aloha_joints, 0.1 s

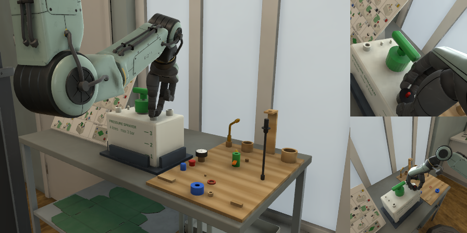R joints -66 -5 116 19 -79 -14, 169 431 183, -17 1 -99, 9 100 -1, 26, tips 19 29 149, 31 74 150, 8 75 151, -13 48 80. Torso joints 813. Base. Camera 301 -458 385, -7 97 -24, 100 7 -1
[-1.149, -0.089, 2.031, 0.337, -1.373, -0.245, 0.22, 0.019, 0.029, 0.149, 0.031, 0.074, 0.150, 0.008, 0.075, 0.151, -0.013, 0.048, 0.080, 0.813, 0.000, 0.000, 0.000]

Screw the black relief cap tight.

[-1.216, -0.131, 2.071, 0.178, -1.306, 0.011, 0.07, 0.021, 0.046, 0.145, 0.029, 0.064, 0.147, 0.008, 0.069, 0.148, -0.013, 0.048, 0.076, 0.813, 0.000, 0.000, 0.000]
